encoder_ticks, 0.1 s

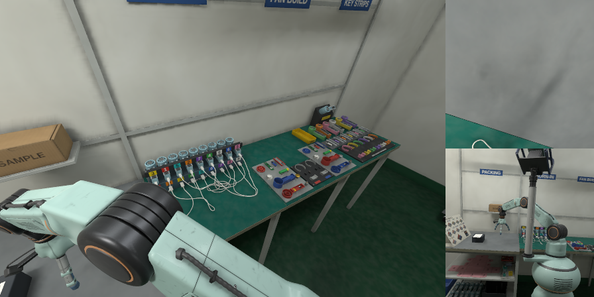R joints -44 49 58 -11 64 48, 475 454 148, 9 0 -100, 100 0 9, 142, tips 0 -92 140, 79 46 141, -79 46 141. Torso joints 266. Base. Camera 51 169 731, 71 -38 -59, -47 -88 0
1542,2604,2704,1928,2779,2599,142,0,-92,140,79,46,141,-79,46,141,266,0,0,2048

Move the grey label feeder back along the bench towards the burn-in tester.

1541,2606,2700,1927,2781,2600,142,0,-92,141,80,46,141,-80,46,141,266,-2,22,2048
